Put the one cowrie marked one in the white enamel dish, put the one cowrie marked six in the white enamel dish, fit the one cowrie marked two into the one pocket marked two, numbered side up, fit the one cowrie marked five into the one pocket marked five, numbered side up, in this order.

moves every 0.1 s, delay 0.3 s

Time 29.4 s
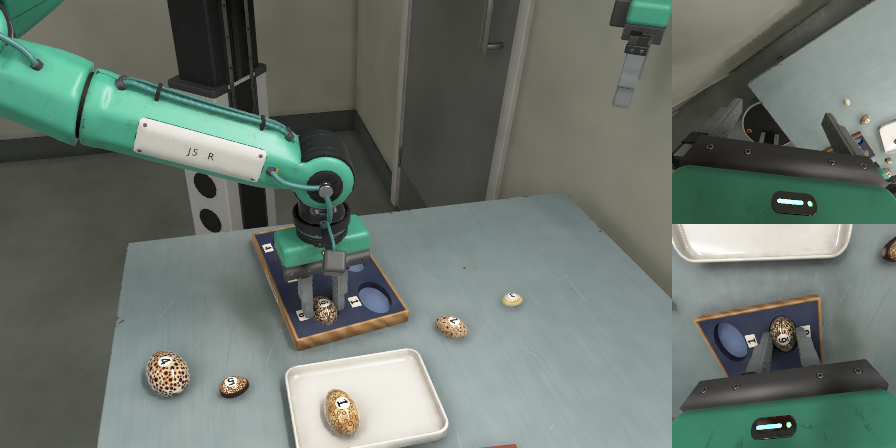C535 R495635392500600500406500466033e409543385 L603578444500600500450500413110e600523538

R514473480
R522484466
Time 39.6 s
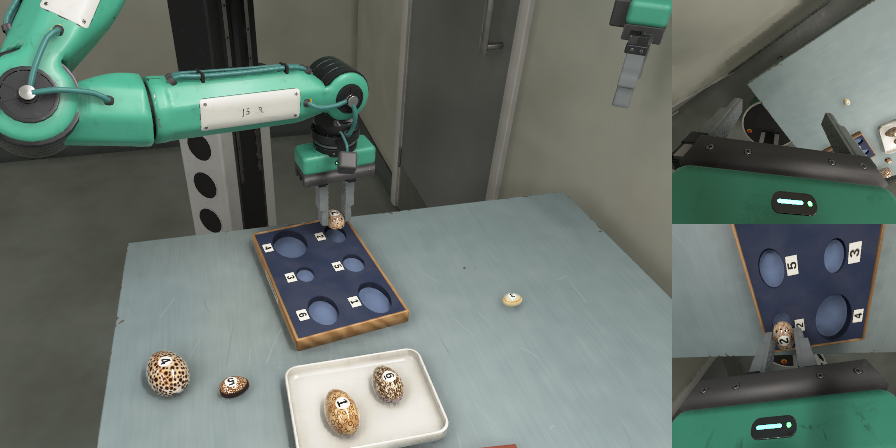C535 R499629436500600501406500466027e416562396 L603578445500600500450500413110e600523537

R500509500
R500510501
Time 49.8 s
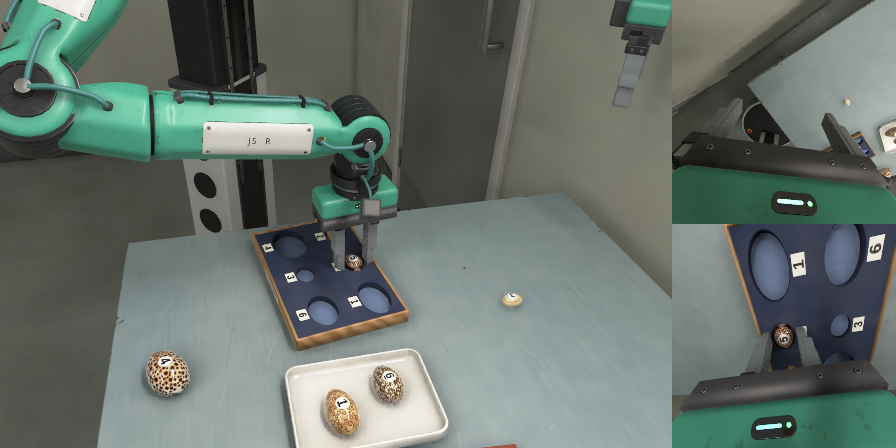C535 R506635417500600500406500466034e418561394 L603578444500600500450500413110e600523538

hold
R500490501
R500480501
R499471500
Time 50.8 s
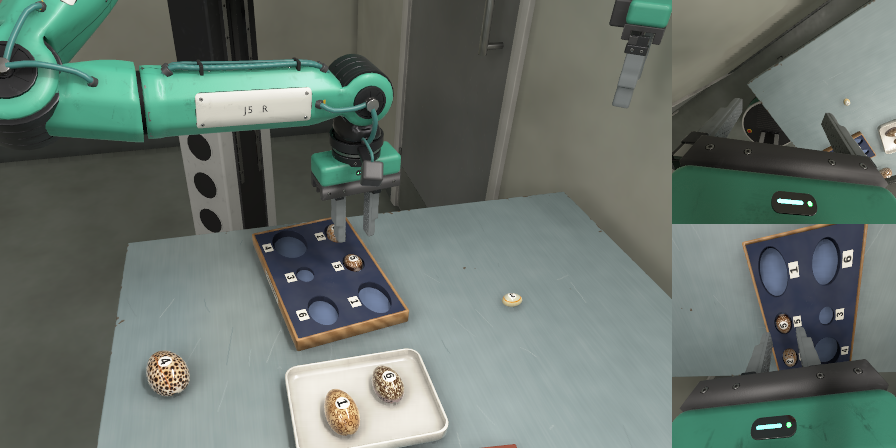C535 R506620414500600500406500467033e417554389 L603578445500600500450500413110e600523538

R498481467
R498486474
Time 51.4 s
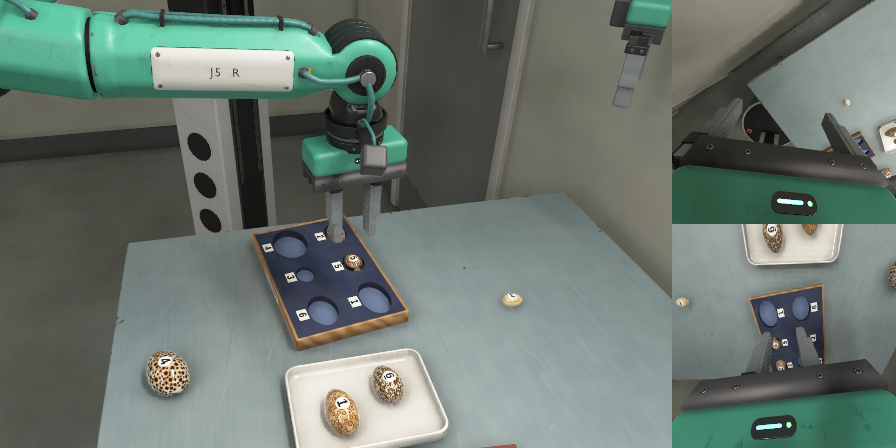C535 R505604392500600500406500466033e413538381 L603578444500600500450500413110e600523538

hold
hold
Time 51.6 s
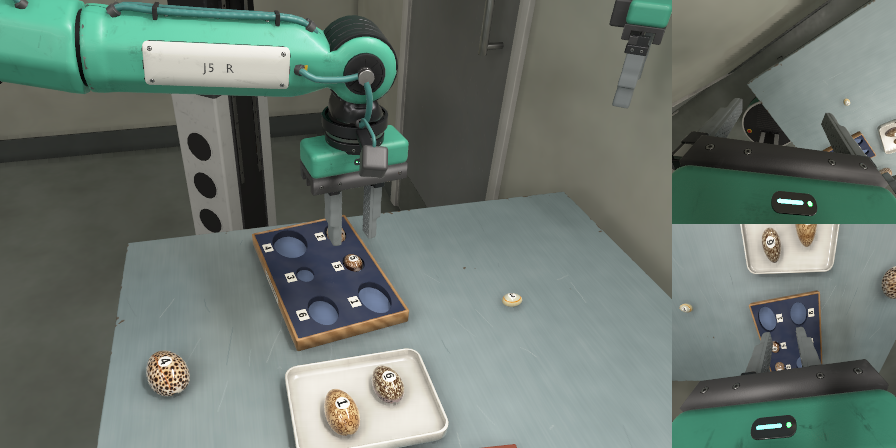C535 R505603389500600500406500466033e412536380 L603578444500600500450500413110e600523538

hold
hold
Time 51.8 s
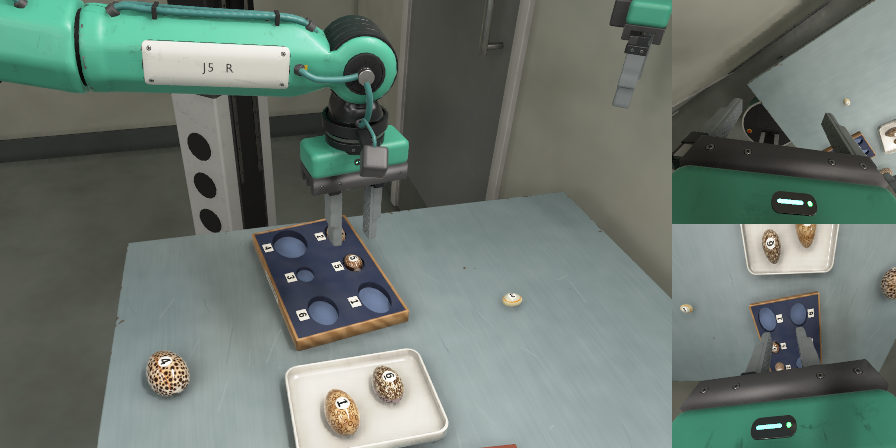C535 R505603389500600500406500466033e412536380 L603578444500600500450500413110e600523538

hold
hold
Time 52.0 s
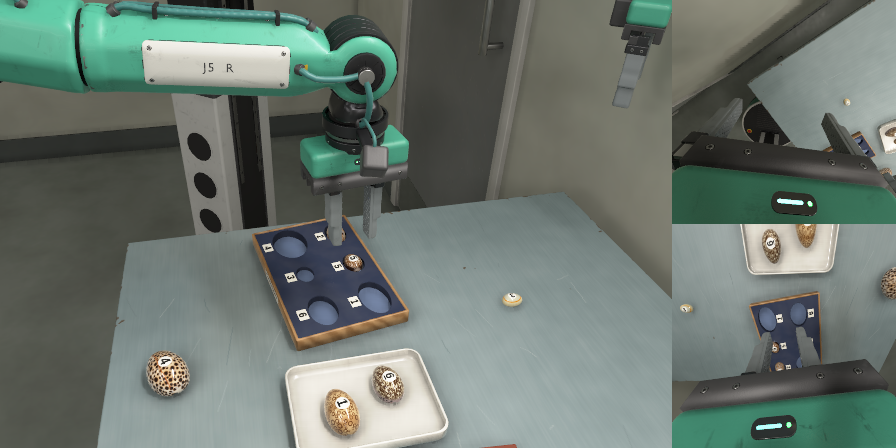C535 R505603389500600500406500466033e412536380 L603578445500600500450500413110e600523538

hold
hold
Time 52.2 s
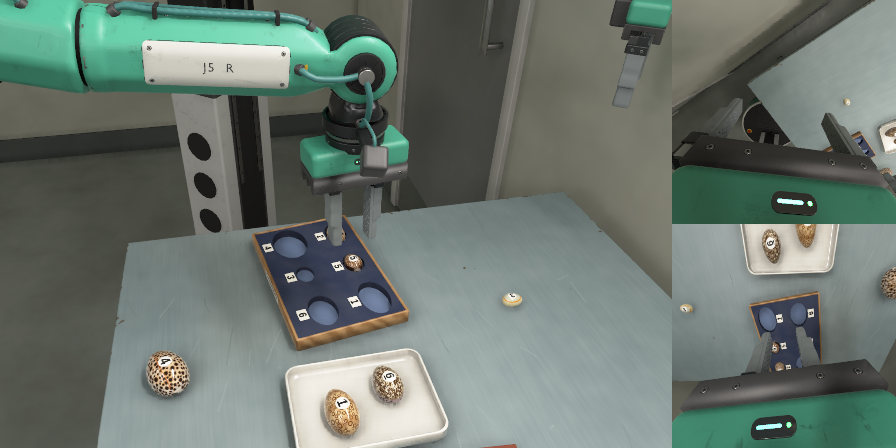C535 R505603389500600500406500466033e412536380 L603578444500600500450500413110e600523538

hold
hold
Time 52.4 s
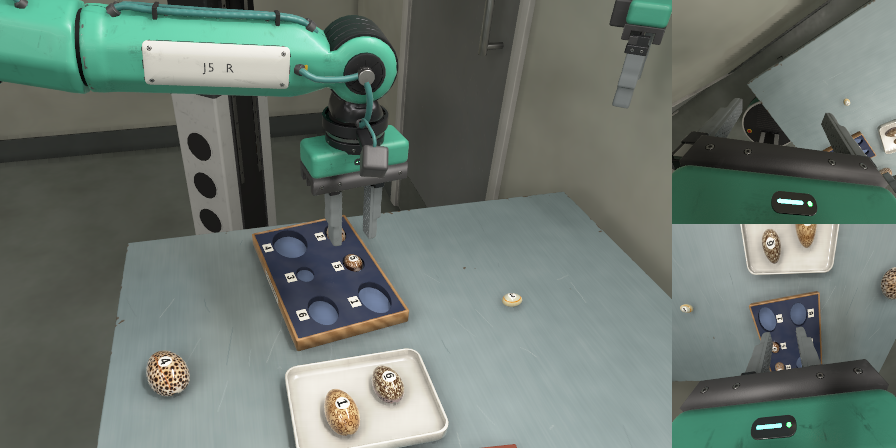C535 R505603389500600500406500466033e412536380 L603578444500600500450500413110e600523538

done
